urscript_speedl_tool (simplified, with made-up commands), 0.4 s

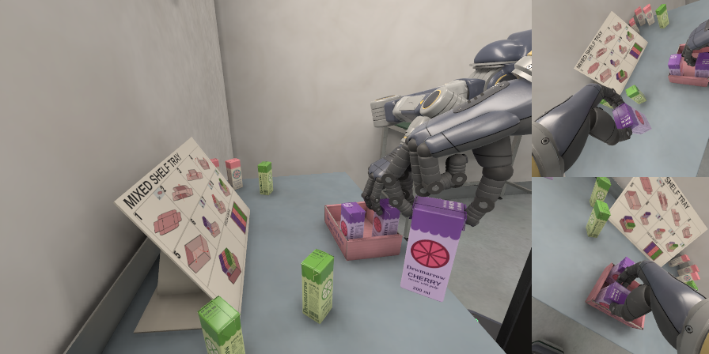R 261 296 513, 4 100 2, -100 4 -9, 34, tips 15 21 124, 23 70 125, 6 70 125, -10 42 56, -22 41 51. L 186 151 252, 0 100 0, 83 0 -56, 43, tips 15 -18 124, 24 -75 125, 7 -76 125, -10 -43 56, -22 -42 51. Base. Camera 1293, -3 37 93, 100 7 0

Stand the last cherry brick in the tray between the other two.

right: speedl(in_tool([0.000, 0.001, 0.001, 0.00, 0.00, 0.00]), a=5)
right: rq_move(166)
right: set_thumb([-0.004, -0.030, 0.006])
right: set_index([0.001, 0.015, 0.002])
right: set_middle([0.001, 0.016, 0.004])
right: set_ring([0.000, 0.000, 0.000])
right: set_little([0.000, 0.000, 0.000])
left: speedl(in_tool([0.084, -0.041, 0.003, 0.00, 0.00, 0.31]), a=5)
left: rq_move(181)
left: set_thumb([0.000, 0.000, 0.000])
left: set_index([0.000, 0.000, 0.000])
left: set_middle([0.000, 0.000, 0.000])
left: set_ring([0.000, 0.000, 0.000])
left: set_little([0.000, 0.000, 0.000])
set_base([0.000, 0.000, 0.000])
